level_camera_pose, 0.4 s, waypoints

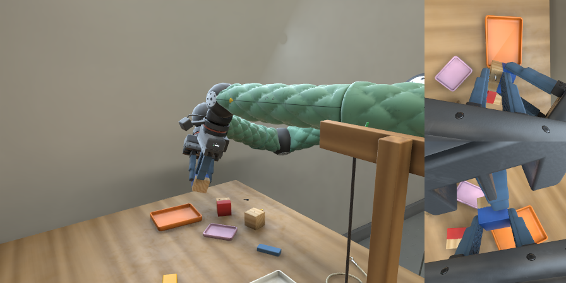R -49 346 896, -10 71 -70, -93 -31 -19, 39. L -46 319 865, -33 94 7, -18 -14 97, 19. Camera 467, -1 26 97, 100 5 0
R488586474490571430407469481039 L488580466467594507482486597019

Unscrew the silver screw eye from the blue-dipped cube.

R487586474496572431408470474029 L488580466467594507563517576019
